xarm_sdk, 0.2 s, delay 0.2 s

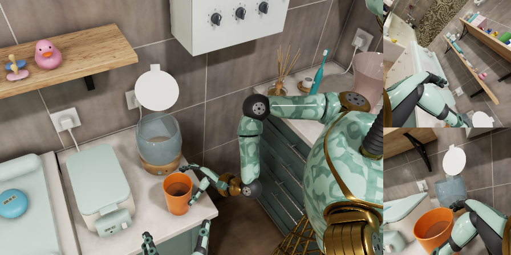R 450 6 105, 74 45 -50, 52 -86 0, 81, tips 13 -20 98, 18 98 99, 3 100 98. L 362 283 402, 41 -91 -3, -88 -40 26, 81, tips 13 10 103, 18 -89 104, 3 -89 105. Camera 264 493 872, 23 -67 -71, -95 -31 0
right.set_servo_cartesian([449.7, 6.5, 105.4, 179.7, -60.1, 31.3])
right.set_gripper_position(850)
right.move_thumb(12.9, -20.1, 98.2)
right.move_index(17.6, 97.9, 98.6)
right.move_middle(3.3, 100.3, 98.4)
left.set_servo_cartesian([361.9, 283.0, 402.2, 95.6, -74.7, 18.6])
left.set_gripper_position(850)
left.move_thumb(12.7, 10.3, 103.3)
left.move_index(17.8, -89.0, 104.3)
left.move_middle(3.4, -89.5, 105.3)

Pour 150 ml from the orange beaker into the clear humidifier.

right.set_servo_cartesian([459.7, 12.8, 84.0, 179.9, -60.0, 31.2])
right.move_thumb(12.7, -21.5, 97.7)
right.move_index(17.6, 98.4, 99.4)
right.move_middle(3.3, 98.4, 101.0)
left.set_servo_cartesian([361.6, 282.6, 402.3, 95.6, -74.8, 18.6])
